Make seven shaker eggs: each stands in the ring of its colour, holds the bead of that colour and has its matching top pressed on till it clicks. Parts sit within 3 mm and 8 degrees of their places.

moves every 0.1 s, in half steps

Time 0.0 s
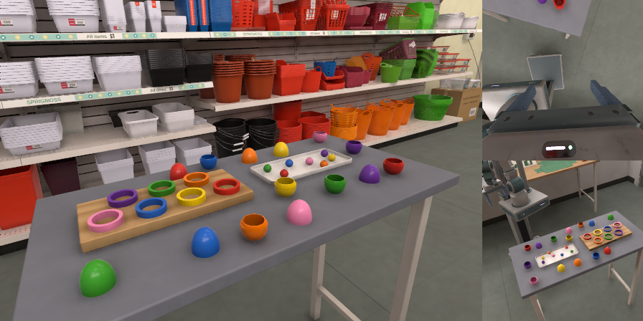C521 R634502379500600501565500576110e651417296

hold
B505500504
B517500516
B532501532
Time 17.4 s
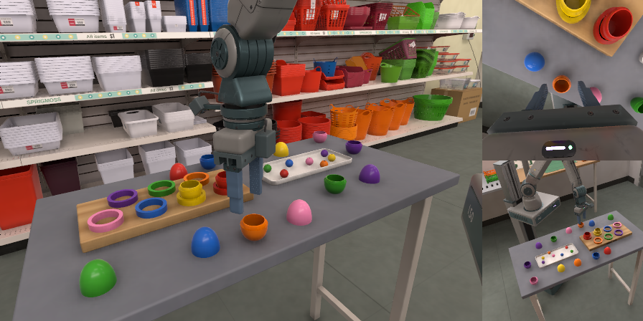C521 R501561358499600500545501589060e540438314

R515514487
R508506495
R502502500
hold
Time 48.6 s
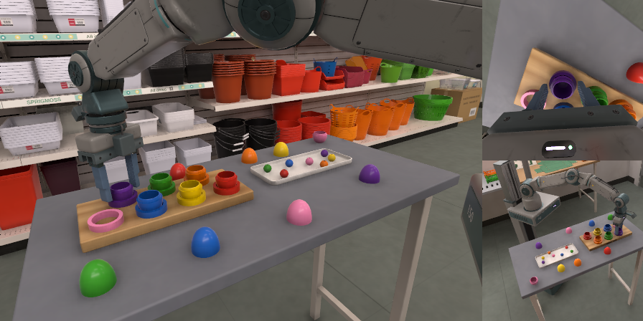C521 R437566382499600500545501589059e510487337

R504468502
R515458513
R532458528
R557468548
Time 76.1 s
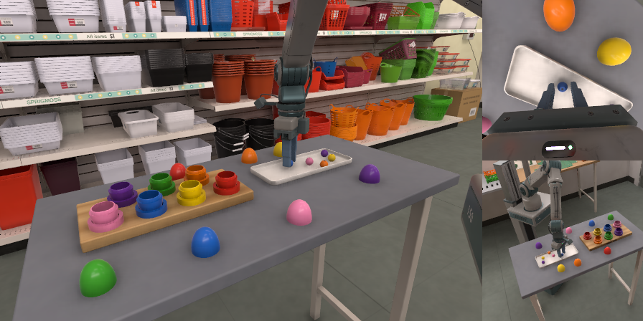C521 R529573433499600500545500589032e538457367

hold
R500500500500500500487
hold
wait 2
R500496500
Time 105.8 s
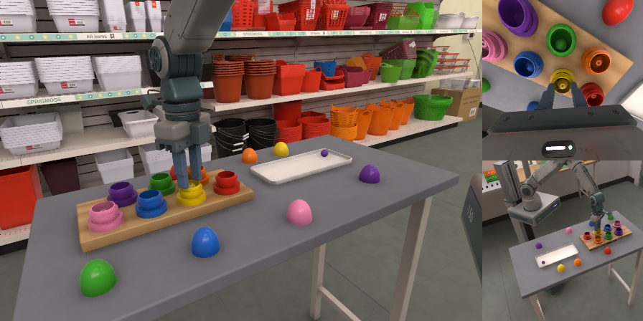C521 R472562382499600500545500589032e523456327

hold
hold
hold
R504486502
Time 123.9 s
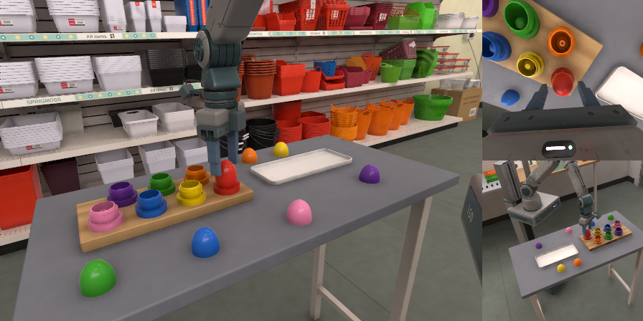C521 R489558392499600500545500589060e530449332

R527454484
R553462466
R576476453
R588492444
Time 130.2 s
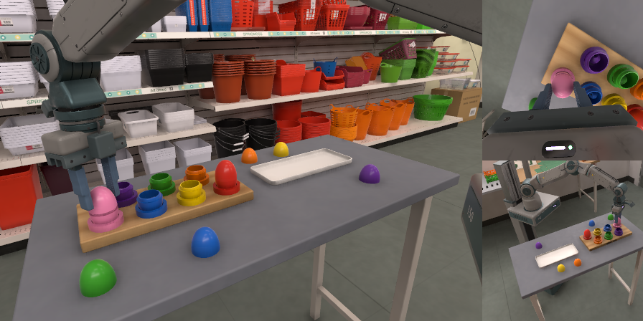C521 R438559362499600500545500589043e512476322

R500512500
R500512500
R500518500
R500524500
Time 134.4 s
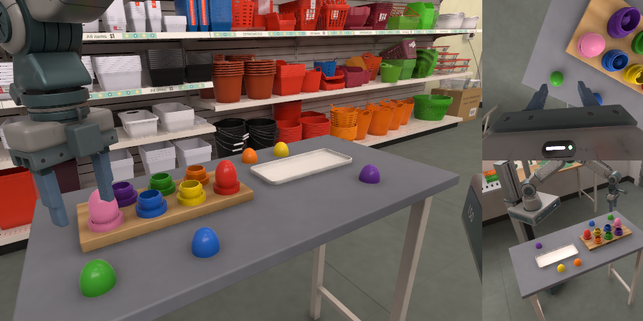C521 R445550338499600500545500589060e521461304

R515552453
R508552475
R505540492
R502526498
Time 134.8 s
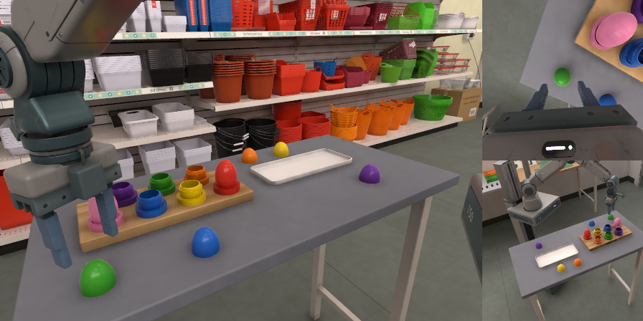C521 R447561331500600500545500589060e520464300

hold
R500502500
hold
R500500500
R500504500
R500518500
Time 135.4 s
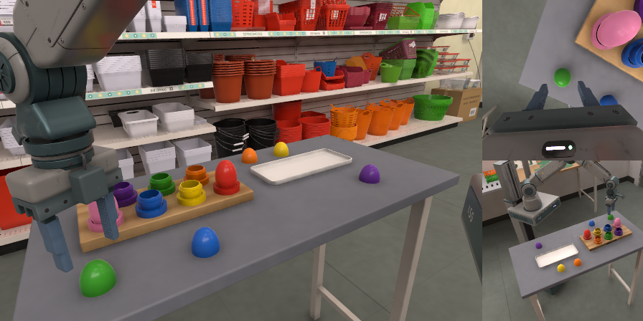C521 R447562331500600500545500589060e520464300

R500534500
R500544500
R500544502
R500534500
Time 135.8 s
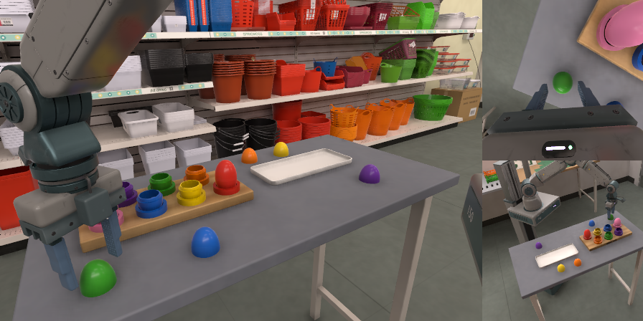C521 R447571331500600500545500589060e517468300

R500520500
R500508500
hold
hold
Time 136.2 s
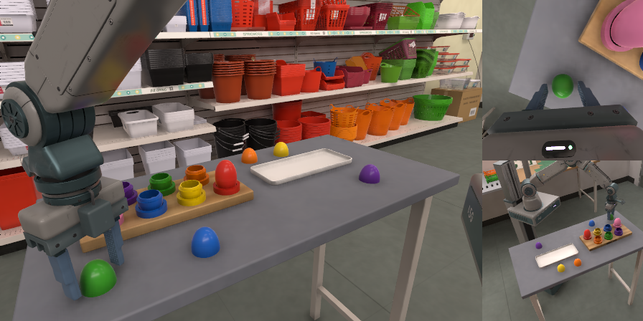C521 R447573331500600500545500589060e516470301

hold
R500498500500500500479
hold
R500500500
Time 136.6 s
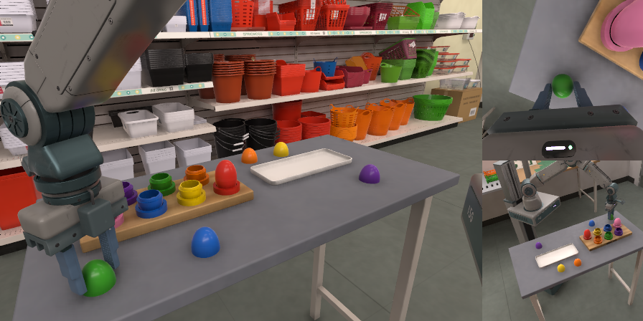C521 R447573331500600500545500589042e517470300

hold
R500492500
R500476500
R502452504e514476495
R501424512e520464499
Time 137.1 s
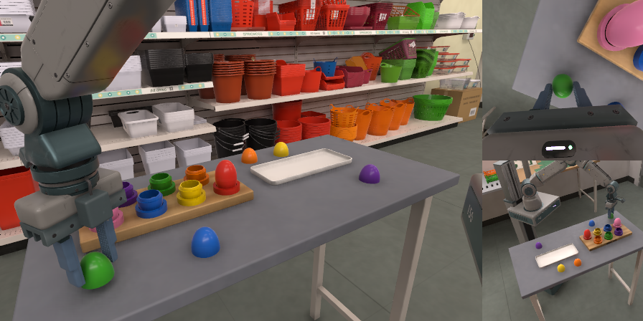C521 R447568331499600500545500589042e518467300

R504412528e521458512
R506414553e518460525
R509434575e511472539
R509456593e502486548
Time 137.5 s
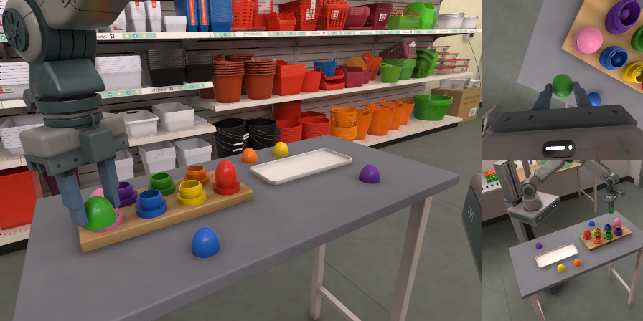C521 R448551341499600500545500589042e522459305

R510476603
R512490605
R512502605
R512508605
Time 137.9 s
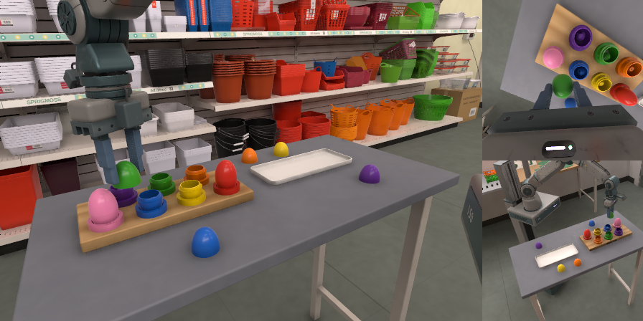C521 R451548363499600500545500589042e520460318

R512512603
R511516601e488530559
R510520589
R509522573
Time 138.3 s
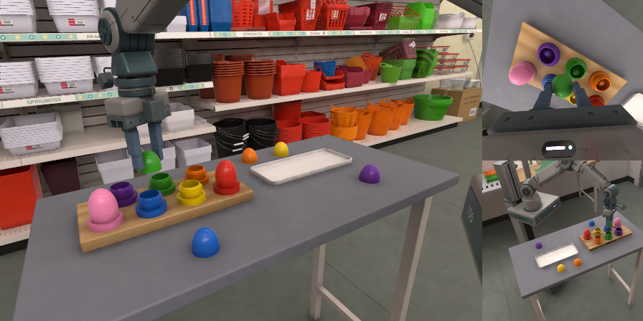C521 R453551382500600500545500589042e518466331

R506520551
R504514532
R501508516
R502502506
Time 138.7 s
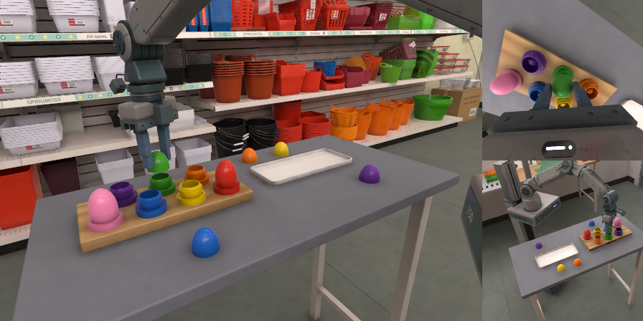C521 R454555392500600500545500589042e517469336

hold
R500500500
hold
R500506500500500500490
R500516500
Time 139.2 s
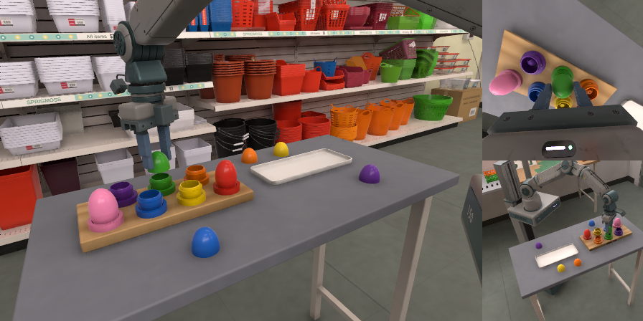C521 R454555393499600500545500589043e517469337

R500524500
R500524500
R500520500
R502514500
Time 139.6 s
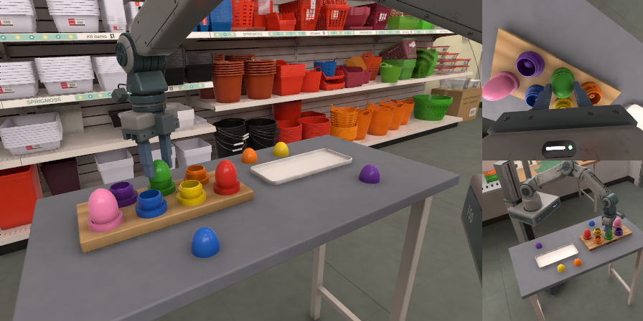C521 R454560393499600500545500589043e516471337

R502510500
R500514500
R500520500
R500528500
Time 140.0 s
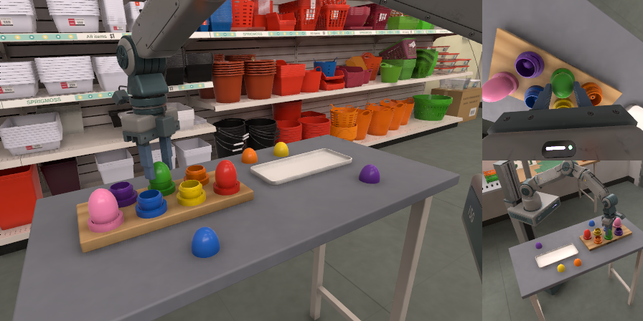C521 R454561393499600500545500589043e516472337

R502532500
hold
hold
hold
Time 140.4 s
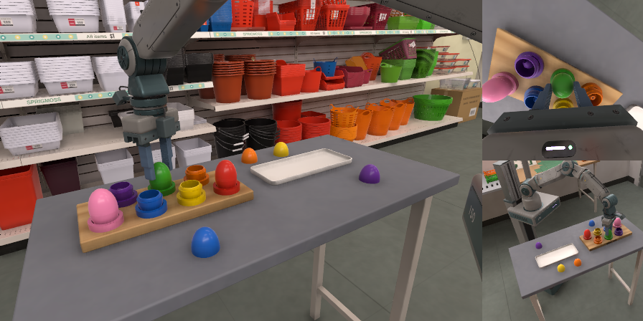C521 R454561393498600501545500589043e516472337

hold
hold
hold
hold
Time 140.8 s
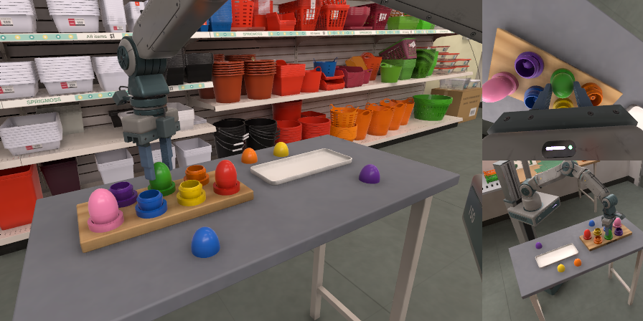C521 R454561393498600501545500589043e516472337

hold
R502506500
R502486500
R500478500
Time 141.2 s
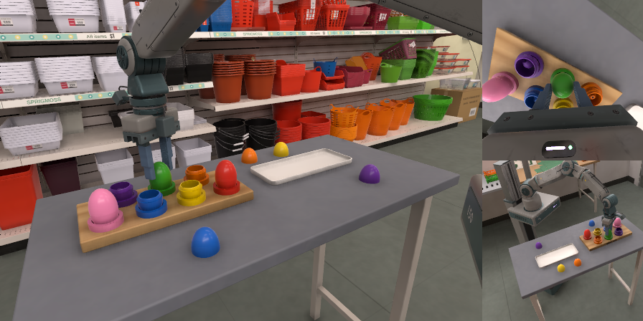C521 R454560393499600500545500589043e516471337

R500478500
hold
hold
hold
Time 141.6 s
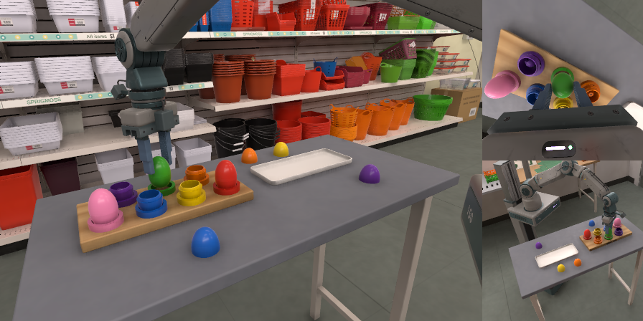C521 R454558393499600500545500589043e517470337

hold
hold
R500510500
R500518500
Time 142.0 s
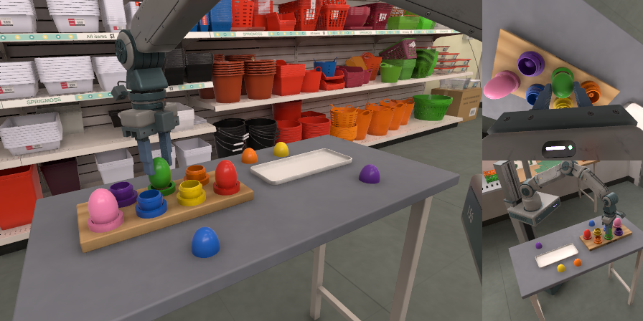C521 R454558393499600500545500589043e516470337

R500518500
R500510500
hold
hold
R500500500500500500517
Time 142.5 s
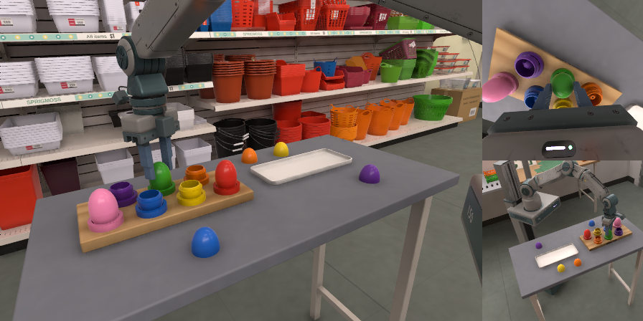C521 R454561393499600500545500589043e516472337

hold
hold
hold
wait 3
R500484500e500496494
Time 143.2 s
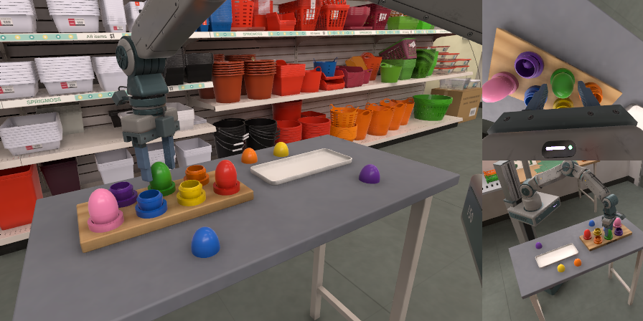C521 R454561393499600500545500589060e516472337

R502466498e503488490
R507452488
R518450475
R536464448
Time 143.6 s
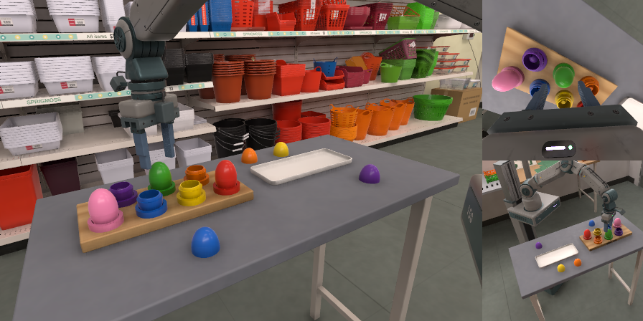C521 R456552390499600500545500589060e518466334

R552480424
R559492410
R561498408
R561500408e543444433
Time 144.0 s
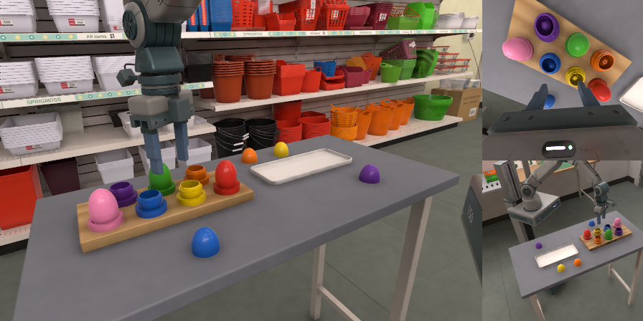C521 R467550372499600500545500589060e526451320

R561502408e545450437
R558514414e540460447
R554530424e531474458
R538544445e512492475
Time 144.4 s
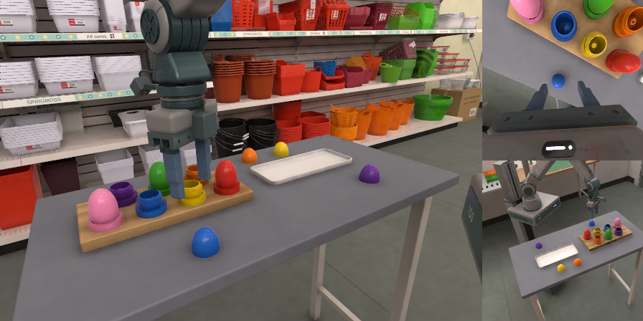C521 R480553354499600500545500589060e535443309

R523552466e493508487
R509544487e486514497
R504530496e488512501
R502512500
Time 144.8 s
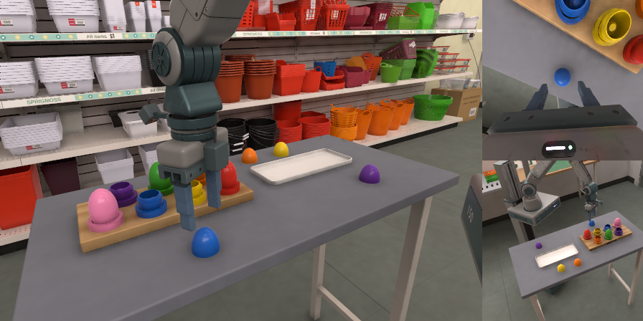C521 R483562349499600500545500589060e533445307

R500504500
hold
hold
R500516500
